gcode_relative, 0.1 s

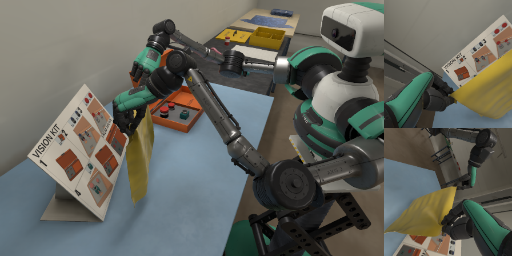R 639 -107 1172, 43 12 -90, -1 99 13, 0, tips 16 39 125, 23 50 125, 7 49 126, -10 43 56, -22 42 51. L 645 113 1172, 14 8 -99, -99 0 -14, 0, tips 17 -40 125, 27 -51 126, 6 -43 123, -10 -43 56, -22 -42 51. Base. Camera 530 645 1555, -7 -82 -57, -100 5 6

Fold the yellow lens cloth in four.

T1 G91 G1 X0.0 Y0.0 Z0.0 A0.0 B0.0 C0.0 S0.2
